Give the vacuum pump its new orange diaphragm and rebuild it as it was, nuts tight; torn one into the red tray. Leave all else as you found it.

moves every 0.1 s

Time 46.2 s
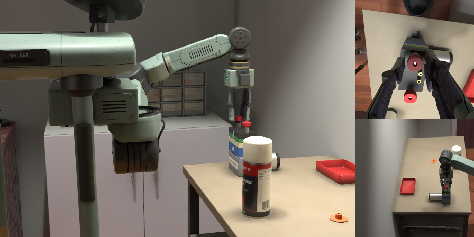C512 R547579643500600500597500524032e463551638

R500500500500557500500
R500500500500558500500e499497499
R501501500500557500500e500500500
R500500501500558500500e499496498
R500500500500558500500
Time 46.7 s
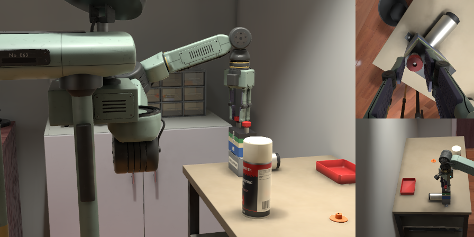C512 R547579643500600500569500428032e463550638

R500499500500558500500e499498499
R500500500500557500500
R500500500500558500500e499497499
R500501500500557500500e500500500
R500500500500557500500e498496498
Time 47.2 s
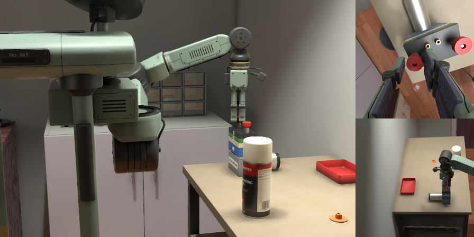C512 R547579643500600500473500404032e463550638

R500500500500558500500
R500499500500557500500e499498499
R501500500500557500500e500500500
R500500500500557500500e499497499
R500500500500558500500e500502501
